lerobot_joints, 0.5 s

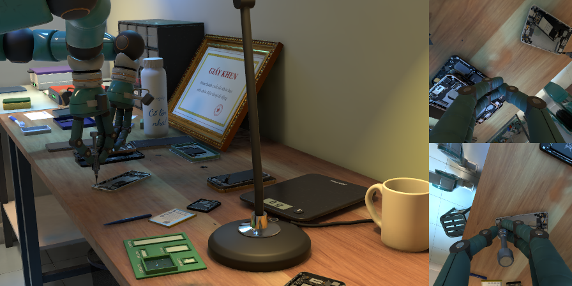R joints 124 53 -99 108 98 -69 53, 468 -81 68, 0 -1 -100, 90 44 0, 4, tips 0 -11 145, 12 10 146, -12 11 146. L joints 100 38 -64 66 -84 96 -88, 552 70 52, -28 -13 -95, -70 -65 30, 0, tips 0 5 145, 12 -3 147, -12 -5 146. Torso joints 382. Base. Camera 172 -1256 391, 43 87 -25, 90 -45 -2
{"right_j1.pos": 123.8, "right_j2.pos": 53.3, "right_j3.pos": -98.8, "right_j4.pos": 108.4, "right_j5.pos": 98.0, "right_j6.pos": -69.3, "right_j7.pos": 52.7, "right_grip.pos": 3, "right_thumb_x.pos": 0.0, "right_thumb_y.pos": -10.6, "right_thumb_z.pos": 144.5, "right_index_x.pos": 11.5, "right_index_y.pos": 9.8, "right_index_z.pos": 146.0, "right_middle_x.pos": -11.5, "right_middle_y.pos": 11.2, "right_middle_z.pos": 146.0, "left_j1.pos": 100.5, "left_j2.pos": 38.3, "left_j3.pos": -64.1, "left_j4.pos": 66.3, "left_j5.pos": -83.7, "left_j6.pos": 96.0, "left_j7.pos": -88.4, "left_grip.pos": 0, "left_thumb_x.pos": 0.0, "left_thumb_y.pos": 5.0, "left_thumb_z.pos": 144.7, "left_index_x.pos": 11.5, "left_index_y.pos": -3.4, "left_index_z.pos": 146.5, "left_middle_x.pos": -11.5, "left_middle_y.pos": -4.9, "left_middle_z.pos": 146.1, "t1.pos": 381.7, "forward.pos": 0.0, "left.pos": 0.0, "turn_left.pos": 0.0}

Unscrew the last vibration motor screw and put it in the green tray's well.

{"right_j1.pos": 123.4, "right_j2.pos": 53.1, "right_j3.pos": -98.9, "right_j4.pos": 108.4, "right_j5.pos": 97.5, "right_j6.pos": -69.1, "right_j7.pos": 52.9, "right_grip.pos": 0, "right_thumb_x.pos": 0.0, "right_thumb_y.pos": 10.1, "right_thumb_z.pos": 133.6, "right_index_x.pos": 11.5, "right_index_y.pos": -5.0, "right_index_z.pos": 139.2, "right_middle_x.pos": -11.5, "right_middle_y.pos": -7.2, "right_middle_z.pos": 137.6, "left_j1.pos": 100.5, "left_j2.pos": 38.3, "left_j3.pos": -64.1, "left_j4.pos": 66.3, "left_j5.pos": -83.7, "left_j6.pos": 96.0, "left_j7.pos": -88.4, "left_grip.pos": 0, "left_thumb_x.pos": 0.0, "left_thumb_y.pos": 2.8, "left_thumb_z.pos": 144.2, "left_index_x.pos": 11.5, "left_index_y.pos": -1.3, "left_index_z.pos": 145.9, "left_middle_x.pos": -11.5, "left_middle_y.pos": -3.8, "left_middle_z.pos": 145.5, "t1.pos": 381.7, "forward.pos": 0.2, "left.pos": 0.0, "turn_left.pos": 0.0}
